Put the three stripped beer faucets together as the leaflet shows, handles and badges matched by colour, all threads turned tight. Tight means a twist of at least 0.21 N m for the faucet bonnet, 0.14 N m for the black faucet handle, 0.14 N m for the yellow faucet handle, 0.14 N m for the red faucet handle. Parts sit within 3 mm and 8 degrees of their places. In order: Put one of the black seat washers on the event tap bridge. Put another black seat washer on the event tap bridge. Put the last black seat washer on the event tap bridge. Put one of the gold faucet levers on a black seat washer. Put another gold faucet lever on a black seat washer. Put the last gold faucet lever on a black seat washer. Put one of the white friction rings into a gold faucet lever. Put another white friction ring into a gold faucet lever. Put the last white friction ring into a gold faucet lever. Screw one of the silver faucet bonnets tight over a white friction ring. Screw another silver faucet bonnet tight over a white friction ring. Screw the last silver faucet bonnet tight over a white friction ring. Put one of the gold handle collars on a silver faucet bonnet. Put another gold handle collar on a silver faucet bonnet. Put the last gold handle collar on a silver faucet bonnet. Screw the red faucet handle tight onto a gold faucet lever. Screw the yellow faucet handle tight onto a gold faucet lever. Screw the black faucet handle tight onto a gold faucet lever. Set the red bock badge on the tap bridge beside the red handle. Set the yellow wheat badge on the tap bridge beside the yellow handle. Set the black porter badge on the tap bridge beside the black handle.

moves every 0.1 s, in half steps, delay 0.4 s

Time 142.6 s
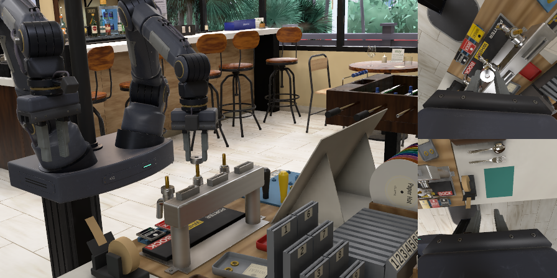C514 R424566493500600500437500423030e385485557 L492591557500600500599500485030e453497616

L499514504
L500506503
hold
hold
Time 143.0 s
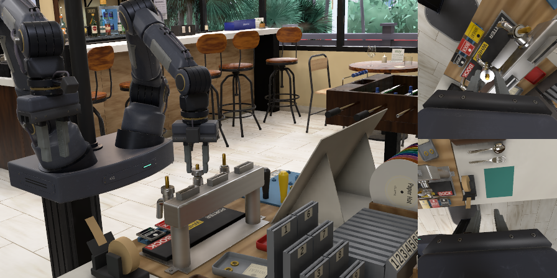C514 R424566493500600500437500423030e385485557 L492599557500600500599500485030e454499613

hold
L500502503500546500500
L500502503500594500500
L500502503500610500500
L500502503500612500500
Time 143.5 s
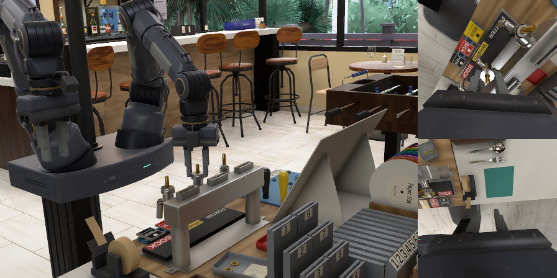C514 R424566493500600500437500423030e385485557 L492601557500600500599500485030e454500612

L499502504500614500500
L499502504500614500500
L499502504500612500500
L500502503500612500500
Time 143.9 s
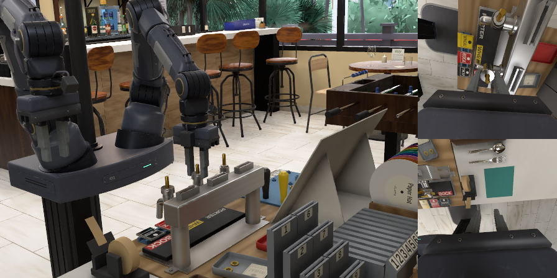C514 R424566493500600500437500423030e385485557 L492601557500600500577500436030e460499614

L500502503500614500500
L502502504500612500500
L502502504500612500500
L502502504500610500500
